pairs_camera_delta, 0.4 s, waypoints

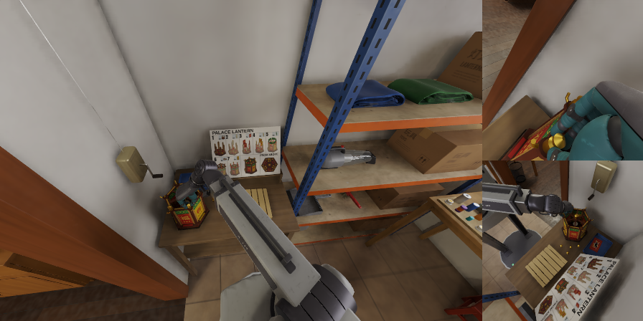R -242 204 745, 0 72 69, -97 17 -18, 7, tips 15 36 121, 23 61 123, 6 55 121, -7 29 64, -17 31 57. Base. Camera 880, 0 -72 -70

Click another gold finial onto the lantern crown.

position x=+1 y=-18 z=-17 rotation rx=+0.0 ry=+0.9 rz=+0.8 grip=+9 thumb thumb_x=+0 thumb_y=-6 thumb_z=-1 index index_x=+0 index_y=+6 index_z=+0 middle middle_x=+0 middle_y=+7 middle_z=-1 ring ring_x=+0 ring_y=+0 ring_z=+2 little little_x=+0 little_y=+0 little_z=+2 | base forward=+0 left=+0 turn_left=+0.0
